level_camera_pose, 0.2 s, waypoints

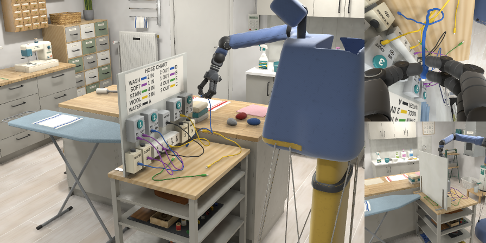R 115 752 2706, -38 89 -27, 57 0 -82, 4, tips 0 -16 158, 15 8 161, -15 13 160. Base. Camera 1134, -1 32 95, 100 2 0
R529688927462589473557500418004t500500500i500500500m500500500 B500500500

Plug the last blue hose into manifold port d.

R530689929466589469567500425000t500510495i500491494m500492496
